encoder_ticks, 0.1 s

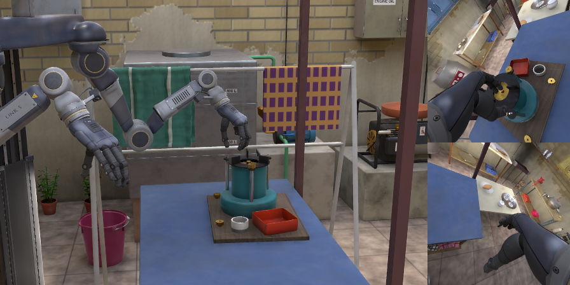R joints 54 57 -66 120 39 -98 40, 463 -204 331, 0 0 -100, 100 0 0, 96, tips 15 -12 123, 21 106 124, 4 106 125, -13 107 122, -28 104 102. L joints 56 34 -11 89 33 -94 -38, 456 482 241, 0 0 -100, -100 6 0, 38, tips 15 -20 124, 24 -73 126, 6 -73 126, -10 -40 66, -22 -39 60. Torso joints 715. Base. Camera 1268 -1162 735, -46 85 -26, 88 48 -1
2664,2691,1297,3410,2497,931,2508,96,15,-12,123,21,106,124,4,106,125,-13,107,122,-28,104,102,2686,2430,1924,3057,2424,983,1611,38,15,-20,124,24,-73,126,6,-73,126,-10,-40,66,-22,-39,60,715,0,0,2048

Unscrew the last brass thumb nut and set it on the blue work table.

2664,2691,1297,3410,2497,931,2508,96,15,-12,123,21,106,124,4,106,125,-13,107,122,-28,104,102,2673,2468,1914,2998,2475,967,1534,38,15,-20,124,24,-73,126,6,-74,126,-10,-40,65,-22,-40,59,715,0,0,2048
